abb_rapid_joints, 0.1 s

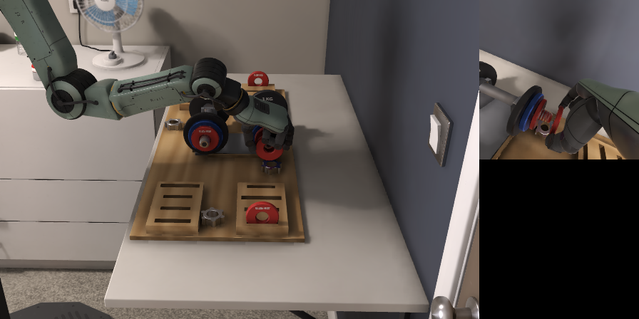R joints 48 17 92 25 -72 -9, 574 -361 96, 22 23 -95, 84 -54 7, 41, tips 19 15 149, 19 96 150, 8 54 76, -13 51 68. Torso joints 787. Base. Camera -144 -1385 738, 46 75 -48, 85 -52 1
MoveAbsJ [47.7,17.0,92.1,25.3,-72.4,-9.1], vmax, fine, tool0;
g_MoveTo 40.7;
Set_thumb [19.3,15.4,148.6];
Set_index [18.9,96.3,150.0];
Set_middle [7.9,53.9,76.0];
Set_ring [-13.4,51.4,67.7];
Set_torso [787.0];
Set_base [0.0,0.0,0.0];

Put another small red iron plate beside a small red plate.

MoveAbsJ [48.3,17.1,91.6,27.3,-72.6,-9.7], vmax, fine, tool0;
g_MoveTo 25.4;
Set_thumb [21.4,46.3,142.7];
Set_index [22.8,66.2,144.1];
Set_middle [7.9,54.0,75.9];
Set_ring [-13.4,51.5,67.6];
